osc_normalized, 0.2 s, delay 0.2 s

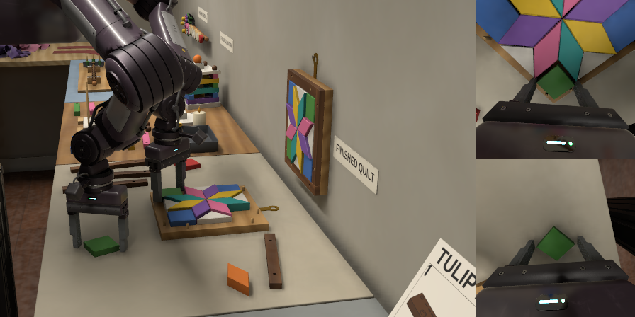R 144 -137 16, 0 0 -100, -93 38 0, 87. L 308 73 35, 0 0 -100, -71 -71 0, 76. Base. Camera 151 -1359 600, 21 92 -32, 98 -22 1

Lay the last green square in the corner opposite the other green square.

[0.000, 0.000, 0.000, 0.000, 0.000, 0.000, -0.30, 0.000, 0.000, 0.000, 0.000, 0.000, 0.000, -0.65, 0.000, 0.000, 0.000]
